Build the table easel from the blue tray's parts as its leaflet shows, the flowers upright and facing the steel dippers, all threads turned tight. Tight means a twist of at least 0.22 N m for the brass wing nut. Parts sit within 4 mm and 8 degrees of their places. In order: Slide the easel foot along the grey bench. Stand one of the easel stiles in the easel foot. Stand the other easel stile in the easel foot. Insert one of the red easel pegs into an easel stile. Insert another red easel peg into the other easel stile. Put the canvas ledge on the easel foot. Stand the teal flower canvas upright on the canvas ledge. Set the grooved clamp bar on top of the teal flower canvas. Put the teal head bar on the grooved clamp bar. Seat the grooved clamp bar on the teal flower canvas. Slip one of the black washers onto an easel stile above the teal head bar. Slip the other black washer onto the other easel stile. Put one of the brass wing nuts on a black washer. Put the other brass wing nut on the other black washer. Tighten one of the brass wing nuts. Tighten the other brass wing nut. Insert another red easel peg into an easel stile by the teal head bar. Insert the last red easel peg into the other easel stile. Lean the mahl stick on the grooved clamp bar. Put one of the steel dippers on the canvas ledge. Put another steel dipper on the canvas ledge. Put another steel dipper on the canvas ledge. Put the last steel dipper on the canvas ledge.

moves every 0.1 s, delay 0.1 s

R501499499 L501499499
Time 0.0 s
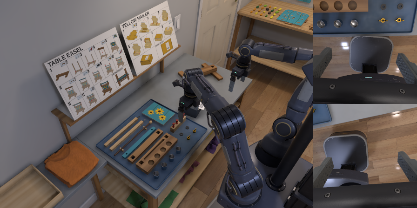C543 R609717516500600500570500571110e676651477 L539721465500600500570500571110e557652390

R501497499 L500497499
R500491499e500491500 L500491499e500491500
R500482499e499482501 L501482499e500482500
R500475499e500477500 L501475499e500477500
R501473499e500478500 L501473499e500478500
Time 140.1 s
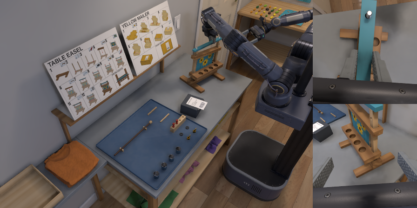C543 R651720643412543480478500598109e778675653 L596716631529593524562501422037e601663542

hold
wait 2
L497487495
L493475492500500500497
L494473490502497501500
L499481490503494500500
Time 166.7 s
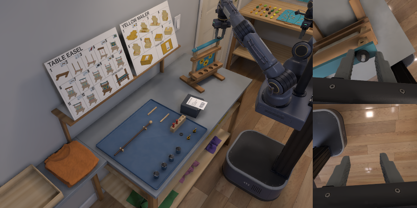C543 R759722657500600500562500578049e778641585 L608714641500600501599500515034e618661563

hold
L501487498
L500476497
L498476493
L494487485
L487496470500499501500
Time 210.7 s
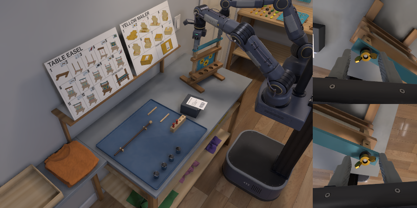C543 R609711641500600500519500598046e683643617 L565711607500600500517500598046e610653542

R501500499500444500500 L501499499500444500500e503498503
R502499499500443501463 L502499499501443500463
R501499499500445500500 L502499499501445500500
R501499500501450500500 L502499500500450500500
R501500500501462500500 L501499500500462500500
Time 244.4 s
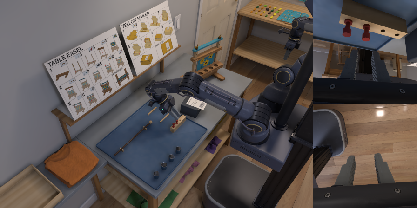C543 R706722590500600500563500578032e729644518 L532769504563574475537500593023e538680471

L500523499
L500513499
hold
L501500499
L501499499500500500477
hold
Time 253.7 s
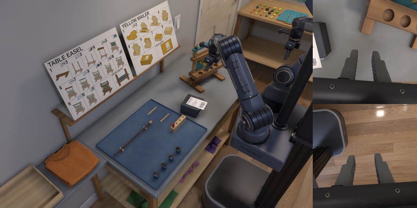C543 R706722590500600500563500578032e729643518 L579736574495599516562490578023e577647493

L468518452490495487500e465510478
L469518454490496487500e470510479
L468519452490496487500
L468519453490495487500
L469517453491495487500
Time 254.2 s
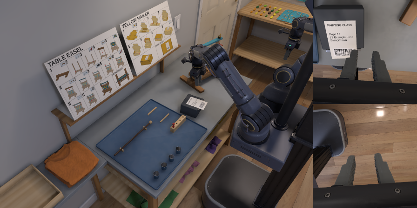C543 R706722590500600500563500578032e729643518 L561746550518598499553491584023e561652482

L469517453491496487500
L468517452491496488500
L469516453491496489500
L469516452492496488500
L470515453492496488500
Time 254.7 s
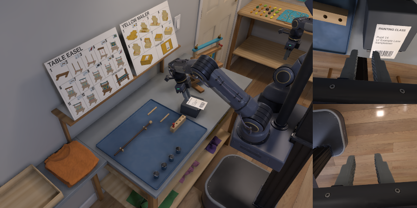C543 R706722590500600500563500578032e729643518 L545755526540591486545494589023e549661473

L470515453492496489500e479525485
L471515453492497489500
L471515453492497489500
L476512461493497490500
L483510470494497492500
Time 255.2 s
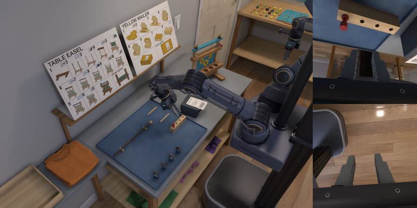C543 R706722590500600500563500578032e729643518 L529762503558578477539498592023e539674467

L490507480496498494500
L496503491
hold
hold
hold
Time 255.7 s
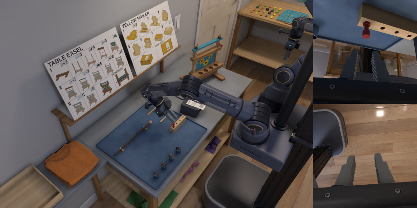C543 R706722590500600500563500578032e729643518 L527764498563574476537499593023e537679467

hold
hold
L501499500
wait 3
L501512499
L501524499
L501528498
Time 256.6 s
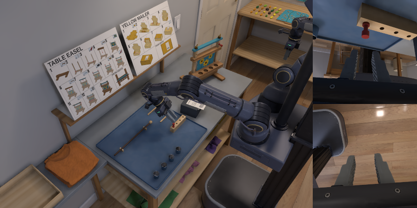C543 R706722590500600500563500578032e729643518 L527768498563574476537499593023e536682468

L500523499
L501514499
hold
hold
L500499500500500501477
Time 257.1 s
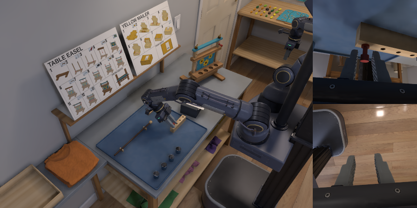C543 R706722590500600500563500578032e729643518 L527776498563574476537499593023e535686468

hold
hold
hold
hold
hold
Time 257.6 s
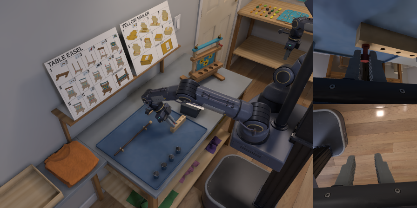C543 R706722590500600500563500578032e729643518 L527776498562574475537500593013e535686469

hold
hold
L501488499
L501477499
L501473500
L501475502501501501500
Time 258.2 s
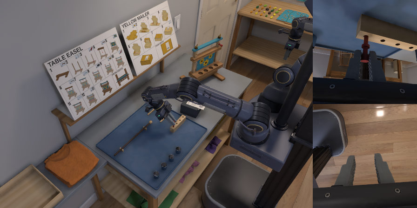C543 R706722590500600500563500578032e729643518 L527769498562575476537500593013e537680467

L504480508503502504500
L509484516506503508500
L515483527508504512500e514470496
L519481534510504514500
L522479538511505515500
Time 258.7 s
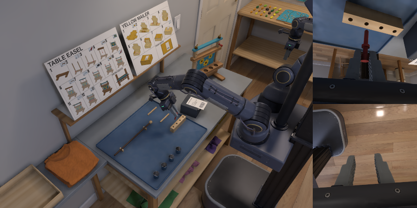C543 R706722590500600500563500578032e729643518 L532759509548586482543496590013e543667466

L523479538511505515500
L524479538511505516500
L524479538511505516500
L525480538510506516500
L525480537510506516500
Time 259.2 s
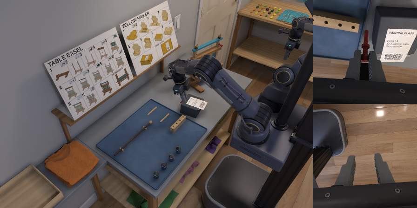C543 R706722590500600500563500578032e729643518 L545749529520598496553492585013e556651468

L525481536511506516500
L524482535511505515500
L525482537511506515500
L524483537510506516500
L523484537510506515500e522489514
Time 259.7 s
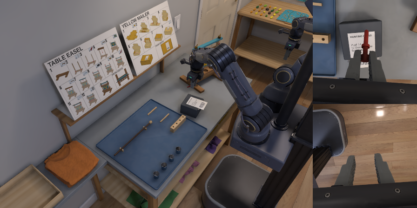C543 R706722590500600500563500578032e729643518 L558740548493599514564494577013e569642473

L522485538511505515500e522491515
L522486539512505515500
L521486542512506515500
L519486544512506515500
L517487545513505515500
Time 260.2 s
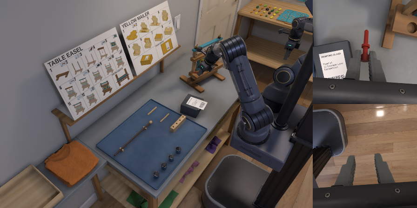C543 R706722590500600500563500578032e729643518 L569732570470589535572497569013e582639483

L516488547513505514500
L513489545513505513500
L508492537511504511500
L504493528509503509500e518506517
L501495519507502507500e512505513
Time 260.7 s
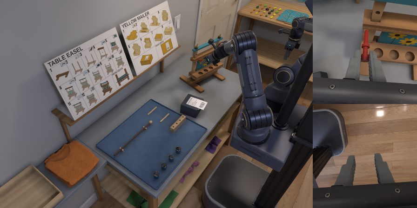C543 R706722590500600500563500578032e729643518 L575728591456571555578499563013e596640495

L499497513506501506500
L499498507
hold
hold
hold
hold
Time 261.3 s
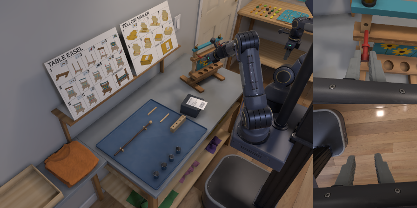C543 R706722590500600500563500578032e729643518 L575727595453566559579500562013e599641498

hold
L499499498
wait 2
L500500498
hold
L500499499500501500508
L497498502
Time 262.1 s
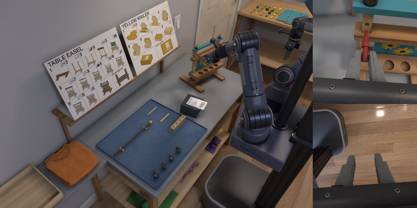C543 R706722590500600500563500578032e729643518 L575727595454566559579500562013e599641498

L494498505499500499500
L493499506
L494499506
L494499507501501500508
L493499507
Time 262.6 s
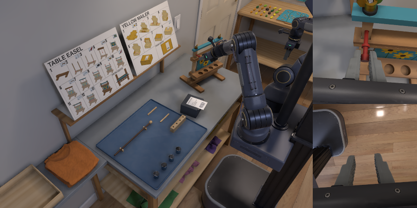C543 R706722590500600500563500578032e729643518 L572727599455567559579500561013e596643500

L492499508
L493499508
L493498508
L494499506
L496499503
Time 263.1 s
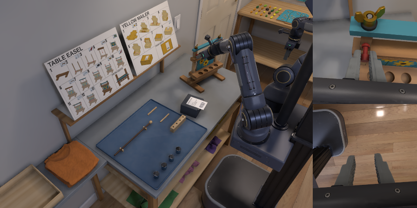C543 R706722590500600500563500578032e729643518 L568727603455567559579500561013e593646502

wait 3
L500499499
hold
L500499500
hold
hold
L500499499
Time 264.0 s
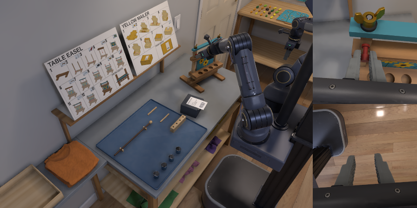C543 R706722590500600500563500578032e729643518 L568726604455567559579500561013e593646502

hold
L500499499500500500514
hold
hold
hold
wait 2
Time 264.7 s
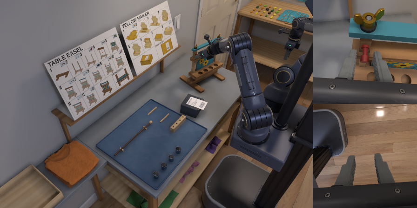C543 R706722590500600500563500578032e729643518 L568726604455567559579500561027e593646502

L501498497
L507490491
L511482483
L509481478498502500500
L501485475496504501500
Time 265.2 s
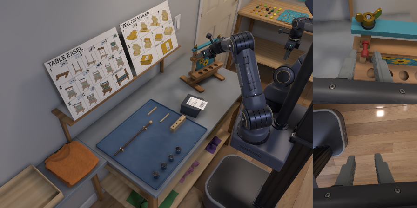C543 R706722590500600500563500578032e729643518 L571721599455567559580501560027e594642497

L490486466493506502500
L482486455490507502500
L475487449489508502500
L472489448489508501500
L471492448489509501500
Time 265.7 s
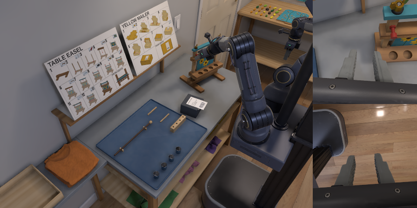C543 R706722590500600500563500578032e729643518 L561715577460575553587512548027e585634476

L470494449489509501500
L468497448489509500500
L468499450489510499500
L465502450490511499500
L465505453491511499500
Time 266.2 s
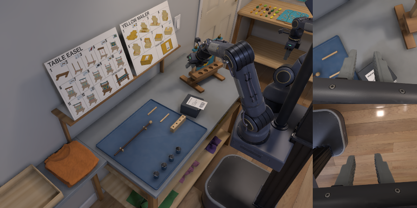C543 R706722590500600500563500578032e729643518 L545713551468584544594520529027e578633455

L463510453491511498500
L464513457491512497500
L462518458492513496500
L463521463494514495500
L463525466495514495500
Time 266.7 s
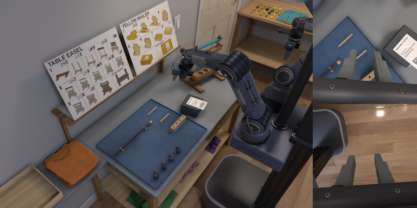C543 R706722590500600500563500578032e729643518 L525721529483591537598517505027e570637444

L465527469496514495500
L472524476498512496500e474521492
L477520481499509497500e477520493
L478521483499509497500
L474526482499511496500
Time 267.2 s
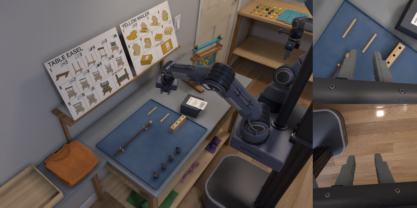C543 R706722590500600500563500578032e729643518 L510734517497594535598509484027e557648441

L469532479500513496500
L466535477500514496500
L464537474500514497500
L464537475500514497500
L465536474500514498500
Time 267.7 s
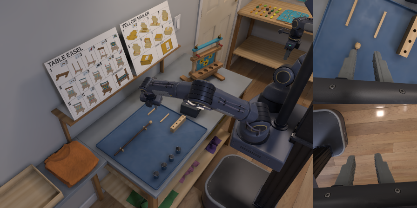C543 R706722590500600500563500578032e729643518 L492752505513593534592502460027e541668440

L465535472500514499500
L466533471500513500500
L468530472499512501500
L473525476498510501500
L482517483498508501500
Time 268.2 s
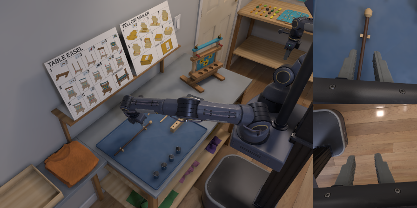C543 R706722590500600500563500578032e729643518 L475769491522593529580500440027e532693445

L491508491
L498502497499501501500
L500499499
hold
hold
hold
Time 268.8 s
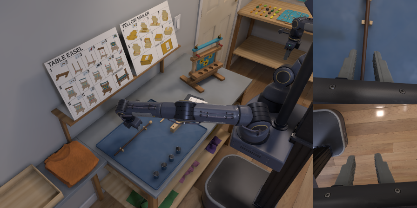C543 R706722590500600500563500578032e729643518 L472771489522594526578500437027e531697448

hold
hold
L502499500
hold
L501499500
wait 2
L501509499
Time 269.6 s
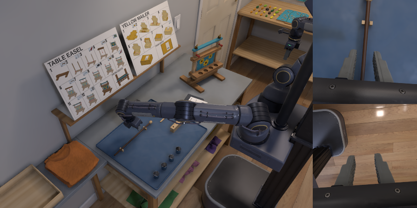C543 R706722590500600500563500578032e729643518 L472771489522594526578500437027e531697448

L501520499500500501500
L501526499
L501524500
L501522500
L501519499
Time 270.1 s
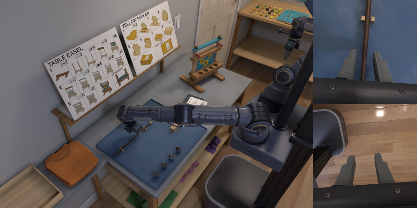C543 R706722590500600500563500578032e729643518 L472784489521594526578500437027e530704449

L501510499
L501503500
hold
L501499500500500500473
hold
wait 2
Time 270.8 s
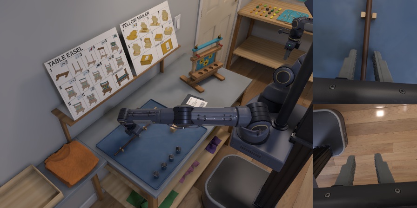C543 R706722590500600500563500578032e729643518 L472786489521594526578500437027e530706449

hold
hold
hold
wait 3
R488497510500499500540 L500483500
R474493520500498500540 L501468500
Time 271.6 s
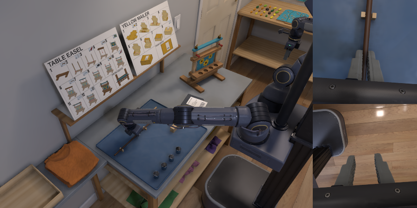C543 R706722590500600500563500578032e728643520 L472786489521594526578500437008e530705449

R466491528500496500540 L501465501
R465492529501495502540 L504474503
R465494528502494504540 L511479512500501500500
R466495526502493506540 L520479522
R472497522502492507540 L528479531501501501500
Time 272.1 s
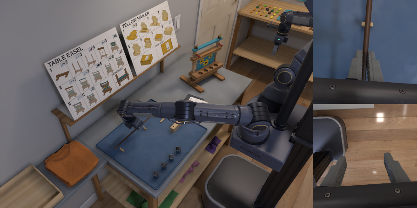C543 R688718605497600501556501583072e718636537 L475772493521594526578500437008e532692447

R476499519502493508500e489497518 L533477537501501502500
R476501518502492510500 L537476540501501502500e510468500
R475502518502491512500 L537476539502501502500
R476503517503491514500 L536477538502501502500
R477504515503492515500 L537477539502502503500
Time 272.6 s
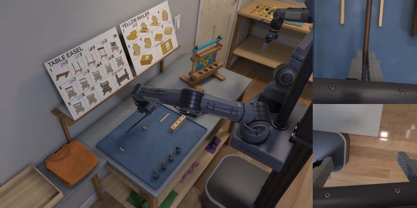C543 R673718615480598502542507591110e711633546 L493760512518594528577504436008e537675447

R481504514503493515500 L538477539503502503500
R483503512503493515500e491501513 L538478539504501503500
R485502511503493515500e512510514 L538478538504501504500
R486502510503493515500 L538478536504501505500
R488504508503494515500 L533481531504501504500
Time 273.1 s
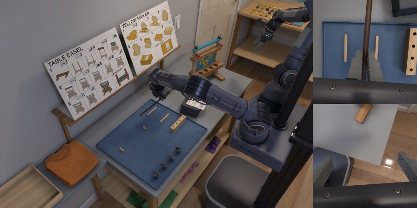C543 R663720623454589503527511596110e712636553 L512749532512594533574513434008e544662452

R488504507503494515500 L527486525504501503500
R488502507504494515500 L524487523504501503500
R489501506504495515500 L526486523504501503500
R491500506504495515500 L532484529505502505500
R492499506504494515500 L537482533506502506500
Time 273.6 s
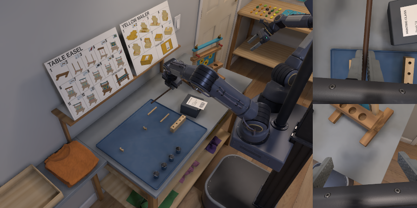C543 R657722627431573502513510599110e730651561 L527741546507592539572522435008e550655457

R493499505504494515500 L540481536506502506500
R493498504505494515500 L540481537507502506500
R494496504505494514500 L540482537507502506500
R494494504505494513500e514529511 L541483537507502506500
R496494503504495511500e510524509 L541483538507503507500
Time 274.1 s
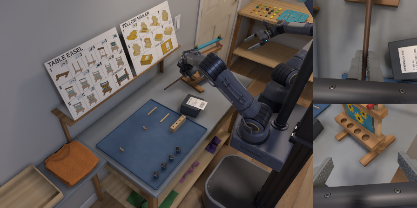C543 R654721630415552498500504600110e741668566 L548732566498587549566538435008e560647468

R497495501503496509500e507519507 L540484538508503507500
R498497500502497505500 L540484539508503507500
R499498499 L540485540507503506500
R500499499500500500500 L539486540507503506500
L539487540507503506500
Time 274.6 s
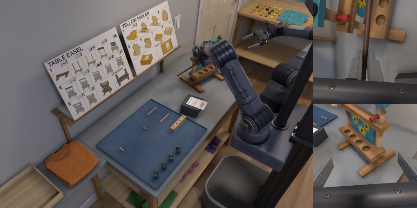C543 R652720631410543495494500600110e743673568 L570724587492579560558553438008e573643483

L539487540507503507500
L539488542508504507500
L536490542508504506500
L532492541508503506500
L525495535506503506500
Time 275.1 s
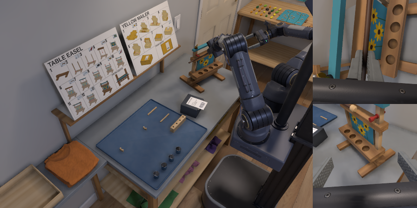C543 R652720631410543495495500600110e743673568 L590719609488570571547567442008e590645499

L518498528505503505500
L510502523505502504500
L506504520506502504500
L503503512504502503500
L500500503
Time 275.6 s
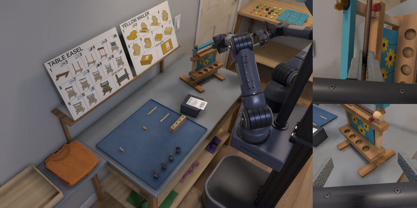C543 R652720631410543495495500600110e743673568 L597720624485562577539575447008e599650508

hold
L500499498
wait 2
L500499498
L499499497
hold
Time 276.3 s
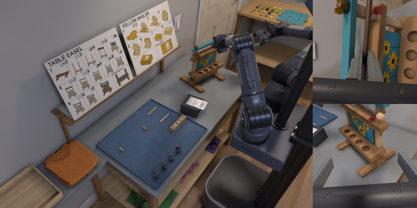C543 R652720631410543495495500600110e743673568 L597720624486561578538576447008e599650508

hold
hold
L499505502501499500500
L497510505
L496511506501500501500e500509509
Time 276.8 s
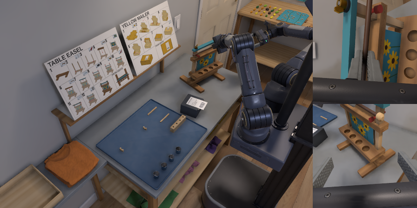C543 R652720631410543495495500600110e743673568 L596721625485561578539576448008e600651509

L496507504
L498503501
hold
hold
hold
L500500498500500500510
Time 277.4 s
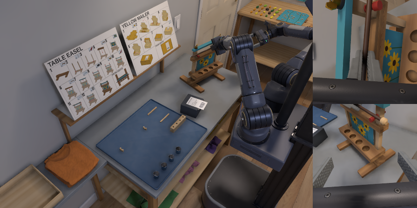C543 R652720631410543495495500600110e743673568 L595724626485560578538577448008e599653511

L500500498500500500509
hold
hold
hold
hold
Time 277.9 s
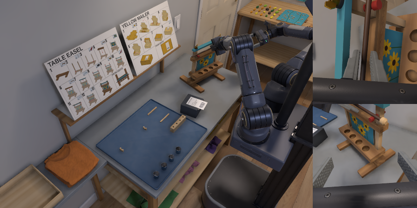C543 R652720631410543495495500600110e743673568 L595724626485560578538577448017e599653511

L502494493
L504487483
L502484476500499499525
L497489473499497496500
R500499498 L489494467497496494500
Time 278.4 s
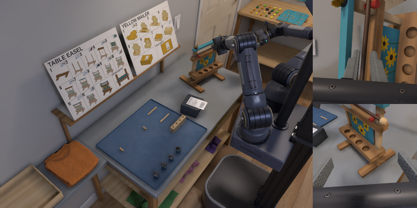C543 R653720631410543495495500600110e743673568 L595720618485561578540576449025e600646504

L481497456496495492500
L476499447495494490500
L475501444495494490500
L475504446495494491500
L475505446495494491500
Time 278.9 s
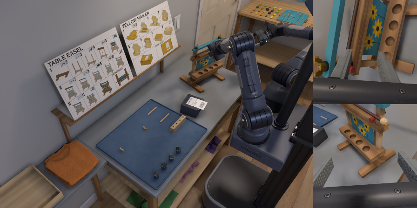C543 R652720631410543495495500600110e743673568 L583720593487569571557564448042e588637485

L475507446494493490500
L474508445495492490500
L474510445495492490500
L475511446495492491500
L475513447495492491500
